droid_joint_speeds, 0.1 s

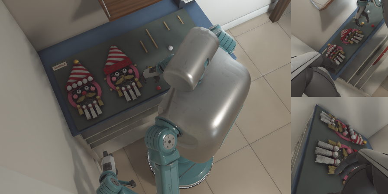R joints 23 43 -64 131 8 -71 47, 322 -108 77, 0 -1 -100, 89 46 -1, 43, tips 15 17 124, 24 75 125, 7 76 125. L joints -41 34 78 140 102 -98 -37, 179 409 281, 0 0 -100, -77 64 0, 96, tips 15 12 123, 21 -106 124, 4 -106 125. Torso joints 368. Base. Camera -78 497 1553, 23 -32 -92, -84 -55 -2

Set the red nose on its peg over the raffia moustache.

[-0.01, 0.48, -0.28, 0.13, 0.20, 0.73, -0.54, 0.59, 0.000, 0.000, 0.000, 0.000, 0.000, 0.000, 0.000, 0.000, 0.000, 0.00, 0.01, -0.01, 0.00, -0.01, 0.00, 0.00, 0.00, 0.000, 0.000, 0.000, 0.000, 0.000, 0.000, 0.000, 0.000, 0.000, 0.000, 0.000, 0.000, 0.00]
